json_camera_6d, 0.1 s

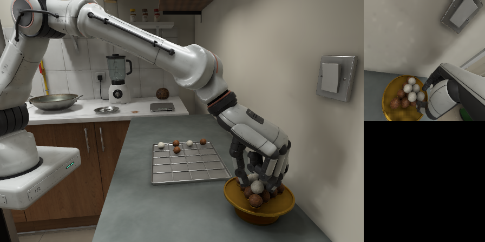R 176 140 533, 5 94 34, 92 10 -39, 20, tips 21 38 177, 21 96 179, 9 64 95, -14 59 86, -31 57 76. Base. Camera 397, -2 -96 -29
{"arm": {"position": [0.176, 0.140, 0.533], "rotation": [0.395, -0.332, 0.857, 0.918, 0.096, -0.386], "gripper": 0.020, "thumb": [0.021, 0.038, 0.177], "index": [0.021, 0.096, 0.179], "middle": [0.009, 0.064, 0.095], "ring": [-0.014, 0.059, 0.086], "little": [-0.031, 0.057, 0.076]}, "base": [0.000, 0.000, 0.000]}

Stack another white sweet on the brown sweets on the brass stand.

{"arm": {"position": [0.171, 0.118, 0.538], "rotation": [0.395, -0.332, 0.857, 0.918, 0.096, -0.386], "gripper": 0.022, "thumb": [0.021, 0.037, 0.177], "index": [0.021, 0.096, 0.178], "middle": [0.009, 0.061, 0.103], "ring": [-0.014, 0.059, 0.089], "little": [-0.030, 0.056, 0.081]}, "base": [0.000, 0.000, 0.000]}
